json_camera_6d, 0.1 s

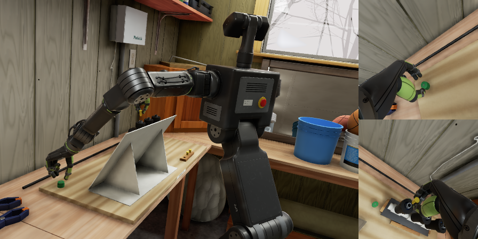R -201 -44 1525, -12 96 24, -92 -20 35, 4, tips 15 38 123, 23 62 125, 6 52 125, -10 41 61, -21 40 55. L -454 213 1089, -12 96 24, 95 18 -24, 32, tips 14 -23 124, 23 -70 126, 6 -70 125, -10 -40 66, -21 -39 60. Base. Camera 584, 12 -96 -24
{"right": {"position": [-0.201, -0.044, 1.525], "rotation": [-0.380, 0.179, -0.907, -0.917, -0.200, 0.345], "gripper": 0.004, "thumb": [0.015, 0.038, 0.123], "index": [0.023, 0.062, 0.125], "middle": [0.006, 0.052, 0.125], "ring": [-0.010, 0.041, 0.061], "little": [-0.021, 0.040, 0.055]}, "left": {"position": [-0.454, 0.213, 1.089], "rotation": [0.272, -0.198, 0.942, 0.955, 0.179, -0.238], "gripper": 0.032, "thumb": [0.014, -0.023, 0.124], "index": [0.023, -0.070, 0.126], "middle": [0.006, -0.070, 0.125], "ring": [-0.010, -0.040, 0.066], "little": [-0.021, -0.039, 0.060]}, "base": [0.000, 0.000, 0.000]}

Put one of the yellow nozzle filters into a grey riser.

{"right": {"position": [-0.201, -0.043, 1.526], "rotation": [-0.378, 0.157, -0.912, -0.916, -0.210, 0.343], "gripper": 0.003, "thumb": [0.015, 0.039, 0.123], "index": [0.023, 0.062, 0.125], "middle": [0.006, 0.051, 0.124], "ring": [-0.010, 0.041, 0.061], "little": [-0.021, 0.040, 0.056]}, "left": {"position": [-0.454, 0.213, 1.089], "rotation": [0.271, -0.197, 0.942, 0.955, 0.178, -0.238], "gripper": 0.032, "thumb": [0.015, -0.023, 0.124], "index": [0.023, -0.071, 0.126], "middle": [0.006, -0.071, 0.125], "ring": [-0.010, -0.040, 0.066], "little": [-0.020, -0.039, 0.059]}, "base": [0.000, 0.000, 0.000]}
